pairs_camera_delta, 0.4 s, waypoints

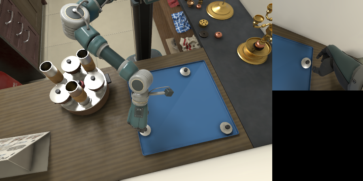R 27 143 710, 5 41 91, -15 91 -40, 18, tips 15 24 124, 15 70 125, 6 43 74, -10 40 66, -21 39 59. Base. Camera 811, -5 -43 -90

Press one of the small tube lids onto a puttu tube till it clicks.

position x=+12 y=+28 z=+31 rotation rx=-0.3 ry=+0.9 rz=+1.7 grip=-1 index index_x=+0 index_y=+0 index_z=+0 middle middle_x=+0 middle_y=+0 middle_z=+0 ring ring_x=+0 ring_y=+0 ring_z=+0 little little_x=+0 little_y=+1 little_z=+0 | base forward=+0 left=+0 turn_left=+0.0
